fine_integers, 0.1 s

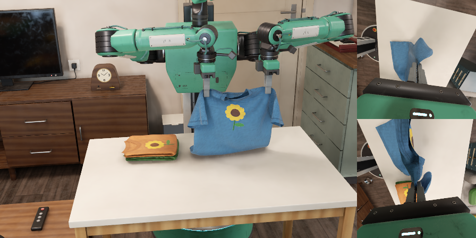R 536 1 1060, 0 -2 -100, 100 8 0, 4. L 515 229 1057, -1 1 -100, 100 9 0, 3. Base. Camera 2009 -78 1586, -92 -2 -39, 0 100 -3
53627,142,105970,21190,23042,-227,389,51489,22915,105745,-21122,-23112,-49,259,0,0,0

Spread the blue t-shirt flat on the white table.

55365,307,104230,21114,22931,-352,638,53233,23053,104013,-21051,-23038,-254,441,-9,13,1
